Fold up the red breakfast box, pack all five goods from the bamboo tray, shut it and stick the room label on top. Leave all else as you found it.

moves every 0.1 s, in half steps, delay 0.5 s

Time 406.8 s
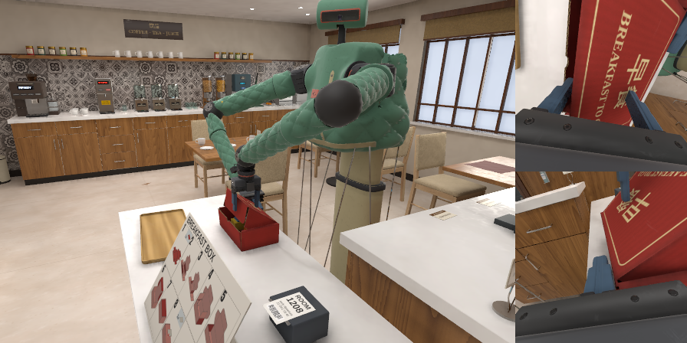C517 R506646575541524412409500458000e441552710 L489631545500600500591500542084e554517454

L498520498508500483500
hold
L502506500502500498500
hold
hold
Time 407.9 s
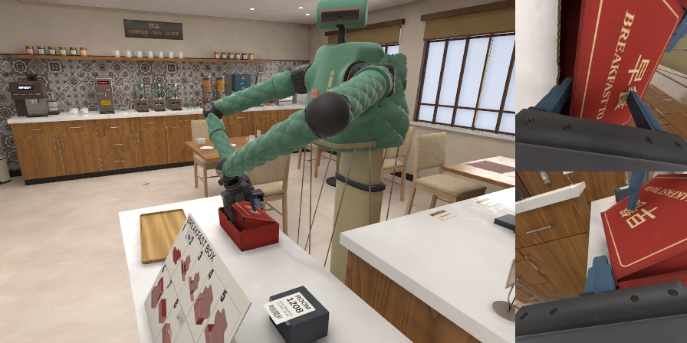C517 R506646575541524412409500458000e441552710 L488639545528595513586469540088e549524458

L491486496482500537508
L491486496482500537500
L491488496484500536500
R502498498 L489500494492498517500
L487516493503498496500
L487526493508500483500
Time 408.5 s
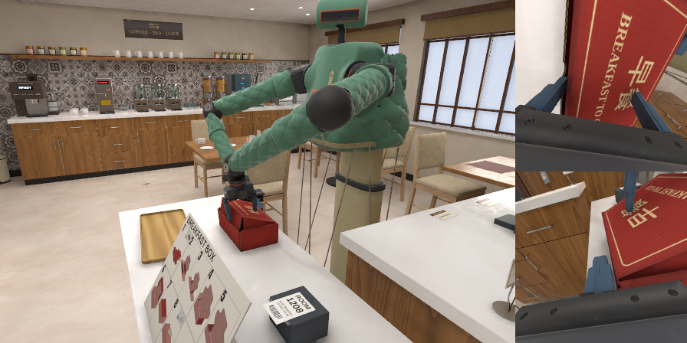C517 R506646575541524412409500458000e441552710 L486637544510599504590489542110e550520457

L491530496510500480500
L496530497511500478500e474518519
L502530498511500478495
L508518502507500485500
L511506504
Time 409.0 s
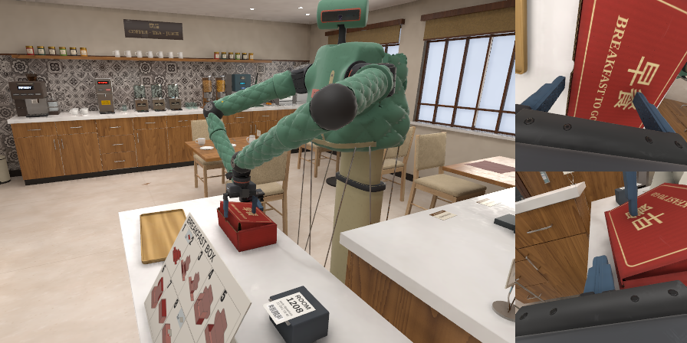C517 R506646575541524412409500458000e441552710 L483638543497600499590503543110e551519456

L513502505500500502495
L517502506
L513502505500500502495
L506502501500500502504
L498502498
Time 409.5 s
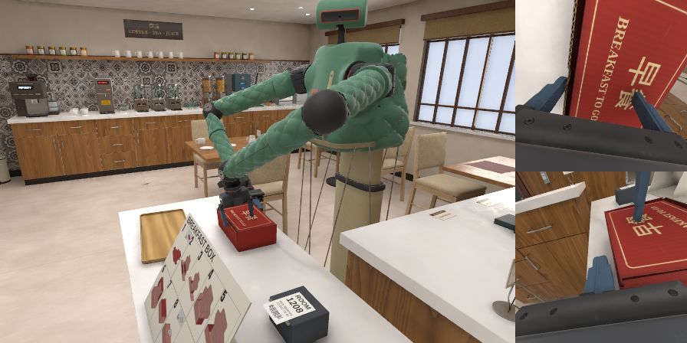C517 R506646575541524412409500458000e441552710 L483643543515599507589483542105e547523459

L491502496
L493502496
hold
hold
hold
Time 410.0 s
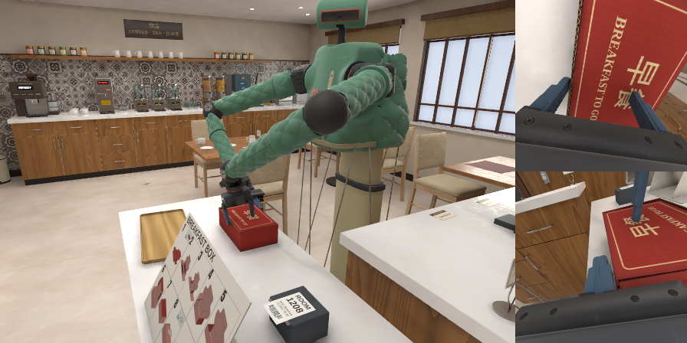C517 R506646575541524412409500458000e441552710 L484643544515599507589484542099e548523458

hold
R502466529504500503500 L504466482502496500500
R501436551507500504500 L508436461504490499495
R496430536519502508500 L518432434508482500500
R496446501528500512500e496462528 L527456420511478498500e582482458
R495464483528500512500e501490515 L525474421511478496500e571492466
R500476482521500508500e514524519 L517482438509484496500e547498479
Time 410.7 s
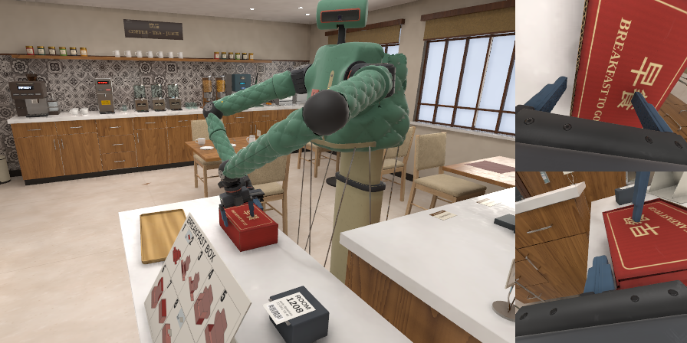C517 R506646575541524412409500458000e441552710 L483643543515599507589483542105e547523459

R499484487517498506500e528548531 L512488451509486496500
R491484492517500508500e526544520 L511484455507488497495
R491480494522500511500e519538508 L517480440509484496500
R488476489530500514500e512538492 L523474421513478497500
R484478486534500515500e507536477 L530474406515472495500
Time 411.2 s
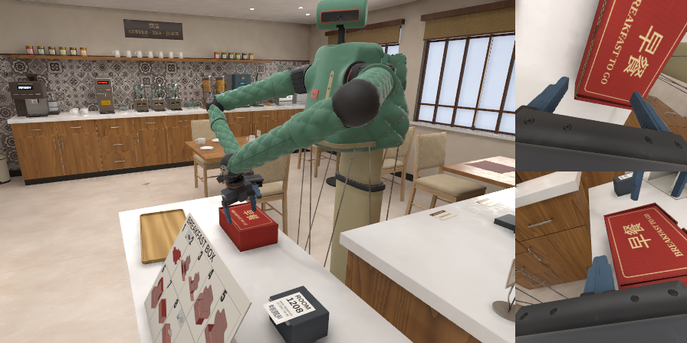C517 R504632580538541417409500458000e444545726 L487631527515597517582478553100e565517448

R482482486534500515500e501534465 L533474403515472495495
R482486490536500516500e499536457 L530476404515472495500
R479490493537500516500e491530445 L529476402516472493495
R479488493536500516500e489524436 L528476406516472493500
R481490494536500516500e501546435 L530478408516472493496
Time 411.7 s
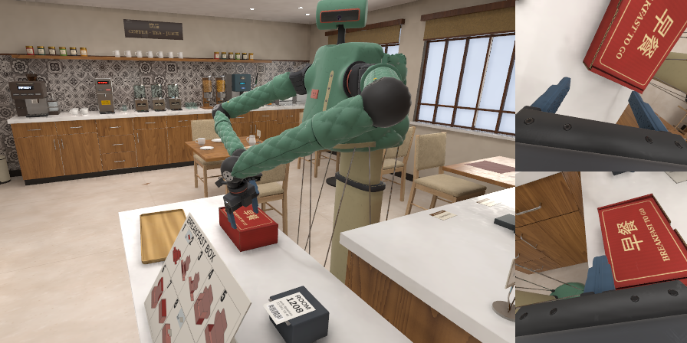C517 R501628577534561428409501458000e452558733 L491627511515595528572470563095e582515442

R483488492536500516500e517572430 L530478404515472495500
R486486491536500516500e526584424 L530480406515472495496
R486482489536500516500e529584412 L530480404516470493500
R488480487536500516500e530578404 L528482404518470494497
R494484491524500511500e522552427 L528486404518470494500
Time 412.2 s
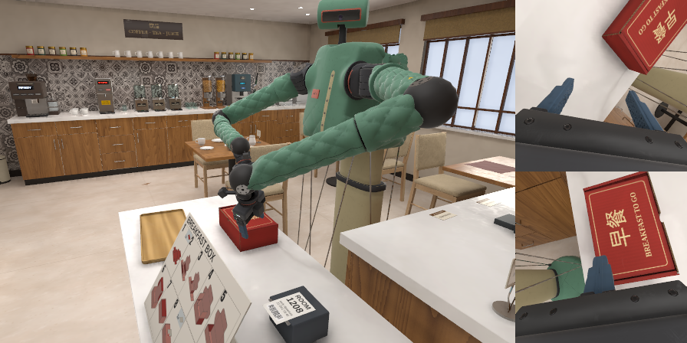C517 R495625574525584451409502458000e451566723 L498621486511589545553457573085e603515438

R498492498511500506500e508520461 L528490404516470493496
L528492406515470495500
L527494403515470495495
L526502405516470493500
L524508405518470494496
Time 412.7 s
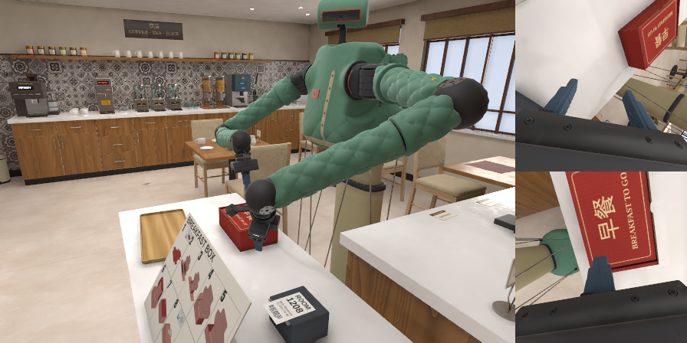C517 R491621571513597481409504459000e457585704 L506617460502581559530443577074e619516437

L523518401518468494500e469530504
L520524404515470495495e456532503
L516534407515470495500
L512544415513472495494
L506558424513476495500
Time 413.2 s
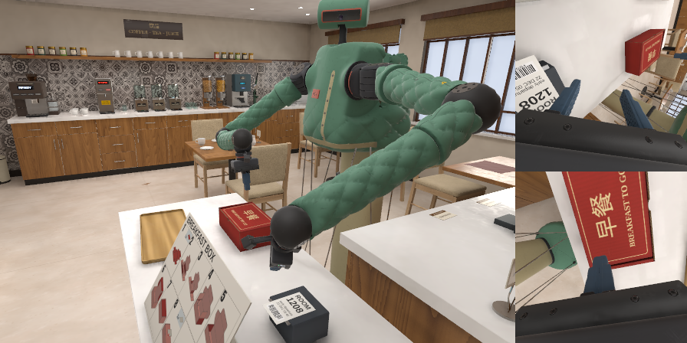C517 R491620570510598485409503459000e459588700 L512616434488571570506431572065e625518437

L502566433511478494500
L498548459507484497500
L501520486
hold
hold
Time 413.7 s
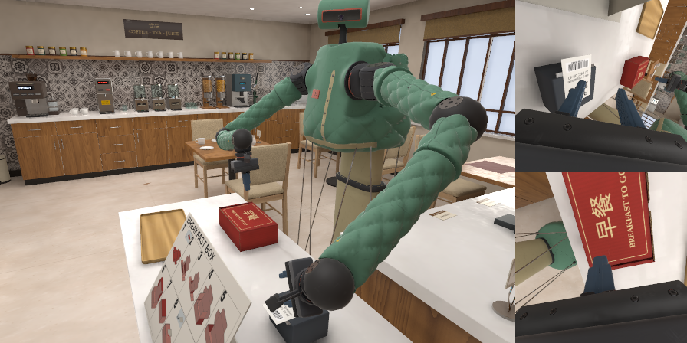C517 R491620570510598485409503459000e459588700 L517625408472561574484421558050e618527438

hold
hold
R498498502 L497498504
R495500503
L497496504
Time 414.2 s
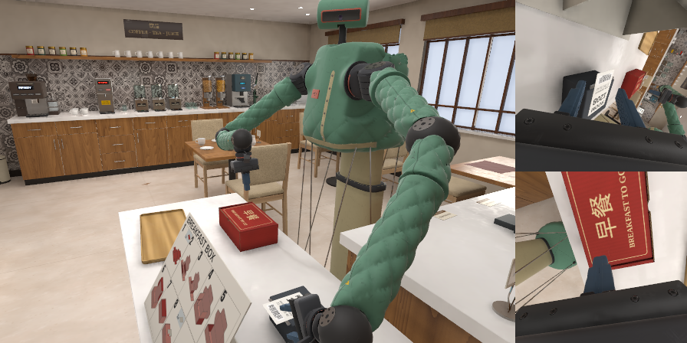C517 R491620570510598485409503459000e459588700 L517635397465557574476418551050e608537440

hold
hold
hold
L492512529500500500495
L483530554
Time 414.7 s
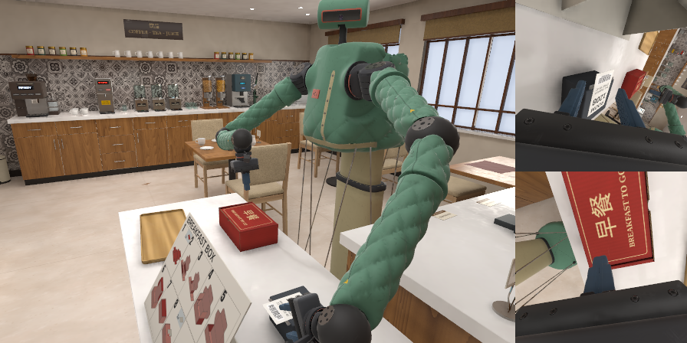C517 R490620570510598485409503459000e459588700 L516635397465557574476418552050e608538440

L480532555
L485522540500498500497e472518506
L489514530
L493510525
L497504516
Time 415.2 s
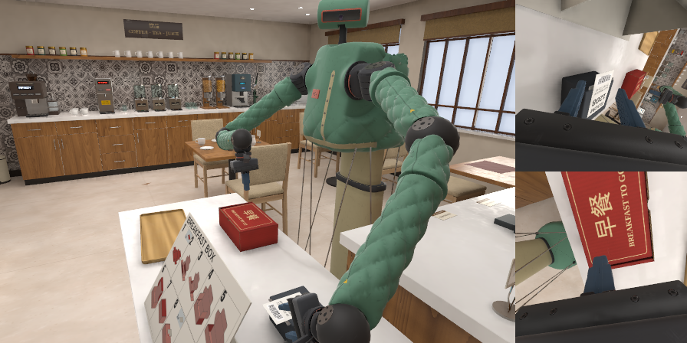C517 R490620570510598485409503459000e459588701 L516636399465557574476418552050e608538440

hold
hold
L502496502500500500495
hold
hold
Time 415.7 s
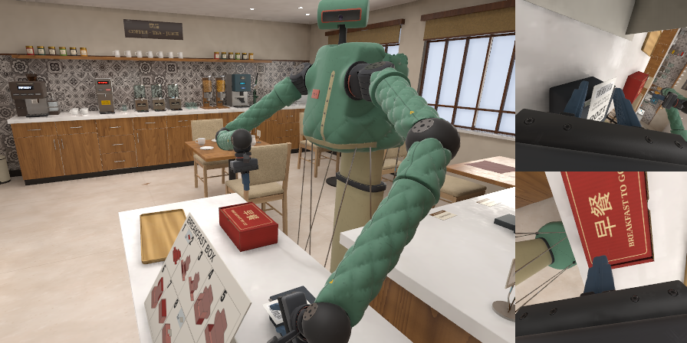C517 R490621570510598485409503459000e459588700 L512643409464557574475418551041e608539441

L501494504500500500495
hold
L502494502498500500495
L502496502
L502496502500500500495
hold
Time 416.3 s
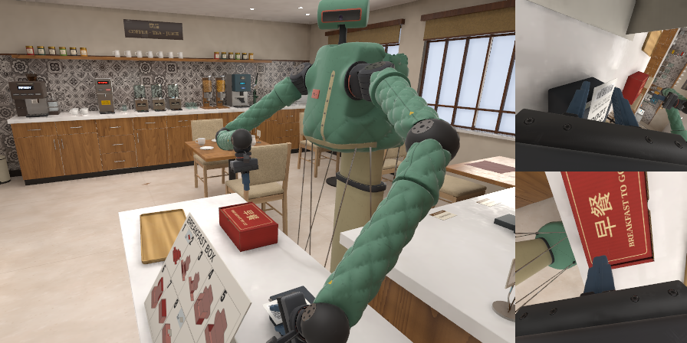C517 R490621570510598485409503459000e459588700 L511643409464557574475418551036e608539441

L501496504500500500496
hold
L501494504500500500495
L502494502
L502494502500500500496
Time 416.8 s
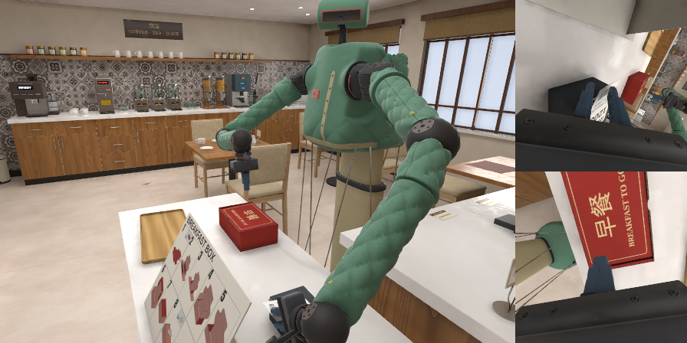C517 R490621570510598485409503459000e459588700 L511643409464557574475418551023e608539441

hold
L501496504500500500497
hold
L501496504498500500497
hold
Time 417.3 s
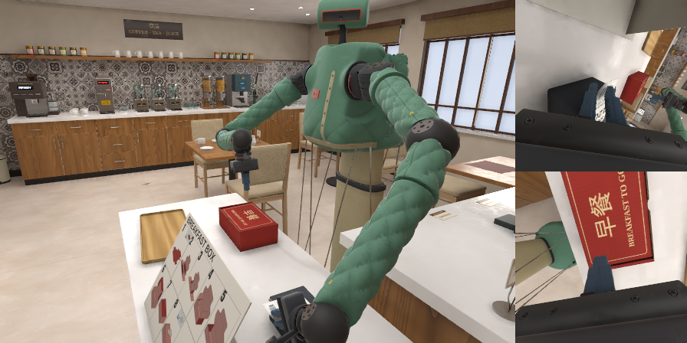C517 R490621570510598485409503459000e459588700 L511643409464557574475418551014e608539441

hold
hold
hold
hold
L502490500
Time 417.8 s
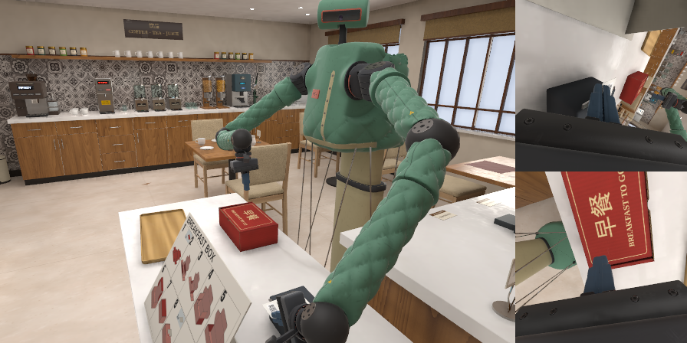C517 R490620570510598485409503459000e459588700 L511643410464557574475418551000e609539441

L502478500
L502462500
L502452500
L502446502
L501440504
L501434504
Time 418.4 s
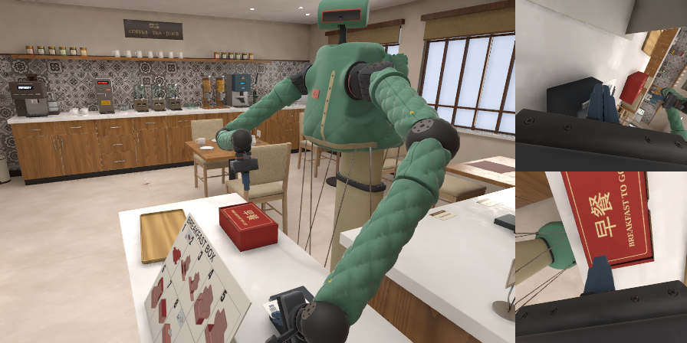C517 R490621570510598485409503459000e459588700 L511643410464557574475418551000e609539441

L504434503
L502448502
L502472502
hold
hold
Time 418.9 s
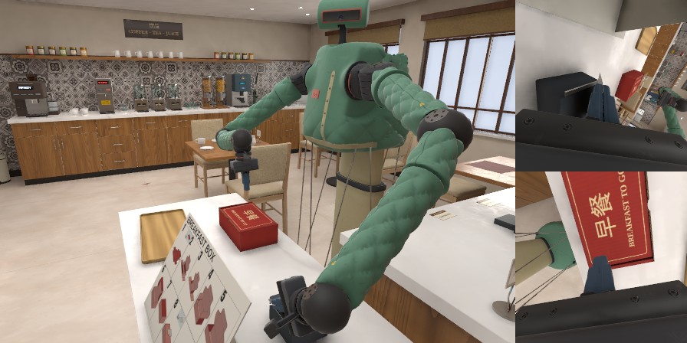C517 R490620570510598485409503459000e459588700 L511632409464557574475418552000e615532439

hold
hold
L504494503
L505494503
hold
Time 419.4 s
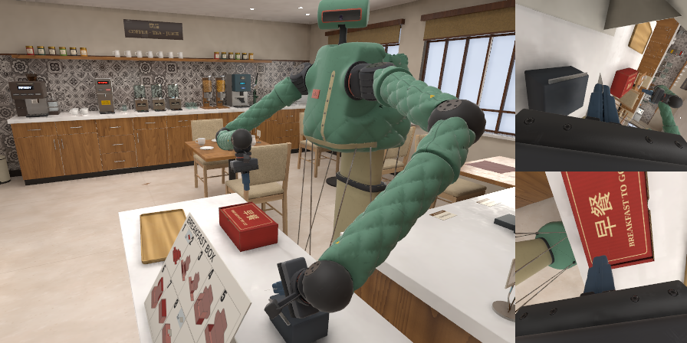C517 R490621570510598485409503459000e459588700 L511622409465557574475418552000e619527438

hold
hold
L488496547e484500499
L477494589e498492498
L473492611e506494499
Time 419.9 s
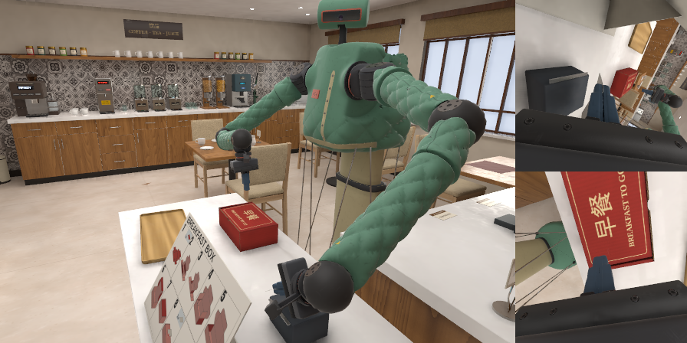C517 R490620570510598485409503459000e459588700 L512622409465557574475418552000e619527438

L473492611500500500500e504498501
L473492609e492502498
L473490609e494502501
L475488607e490502500
L475486609e486500499
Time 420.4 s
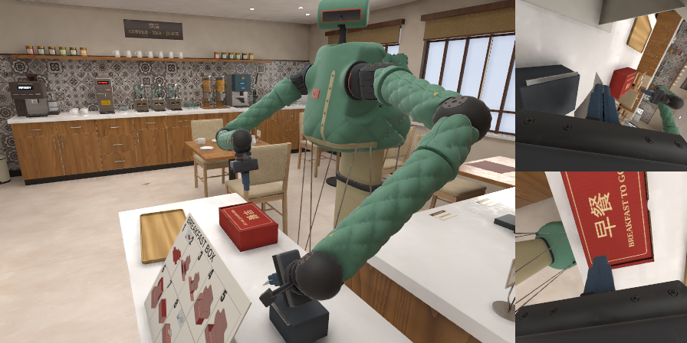C517 R490621570510598485409503459000e459587701 L509622420465557574475418552000e622525438

L476488612e482502498
L477484610
L476482612
L479486610500502500500
L477486608
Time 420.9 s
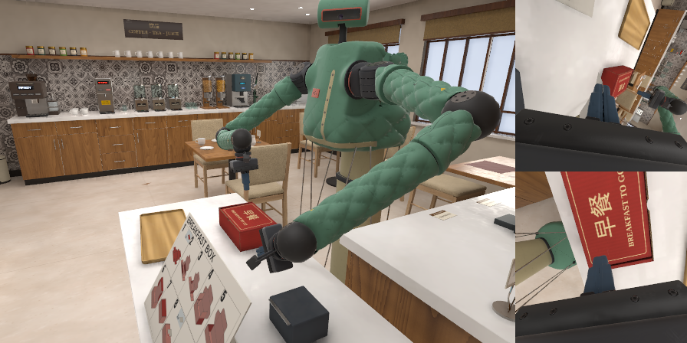C517 R490620570510598485409503459000e459587700 L501620448465557574475418552000e626522437

L477488608e459504500
L479490610e453504500
L479492608e453502500
L481496610e449508501
L480498612e440512504
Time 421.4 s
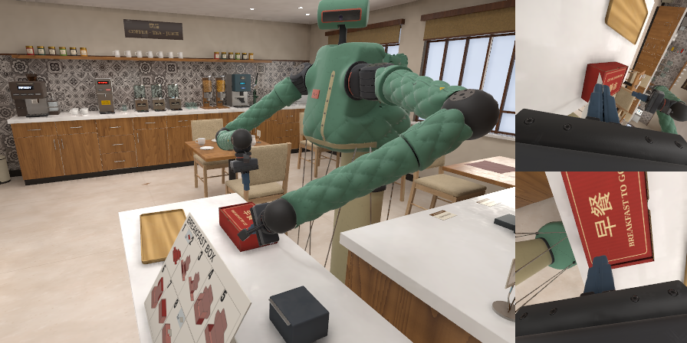C517 R490620570510598485409503459000e459588700 L495618476465558574475418552000e625522437

L479500610e436512505
L477504608e429516507
L477510608500502502500e425514509
L477512608
L477514610
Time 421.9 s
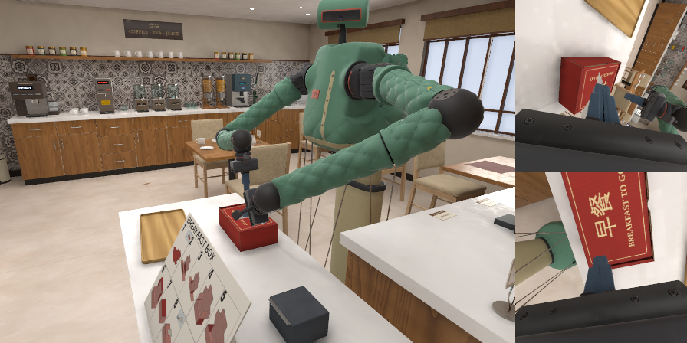C517 R490621570510598485409503459000e459588700 L490617505466557574475418552000e617521437

L479520602
L484530585500500500500
L490540557
L497540524
R503500496 L502534498
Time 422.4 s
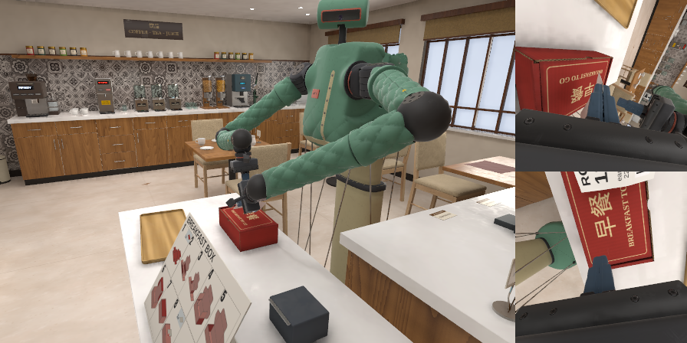C517 R490621570510598485409503459000e459587700 L483620532466557575476418552000e600523439

R505520468 L508530483
R505542438 L510528482
R504556421500498500500 L510528482
R503554427 L508526483
R504546452e510516453 L504516491
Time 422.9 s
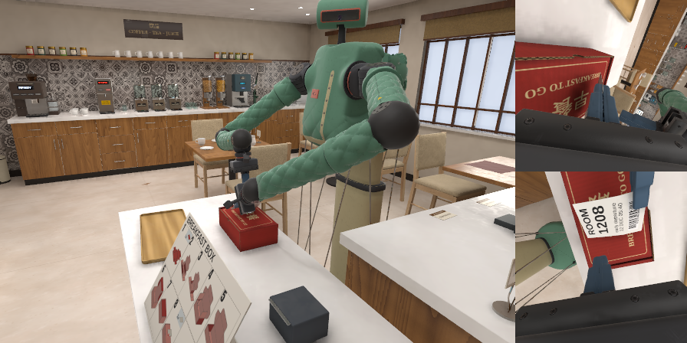C517 R490621570510598485409503459000e459588700 L480629547466557575476418552000e585529443

R502534482
R500526500
R501524504
R499522504e513516497 L504496503
R500520502e519522496
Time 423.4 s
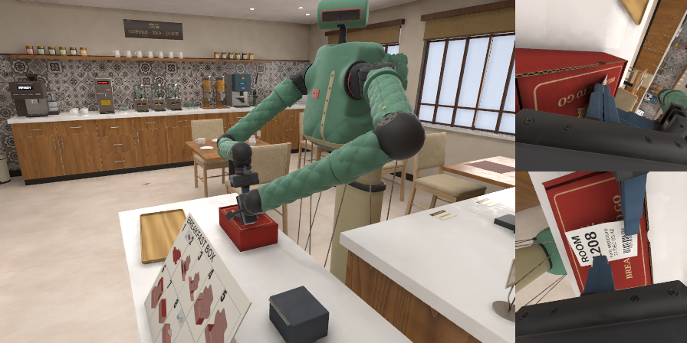C517 R491633554511598486409504458000e462593686 L482637542466557575476418552000e589535443

R502512500
hold
R502506502
hold
L502498502500500500500
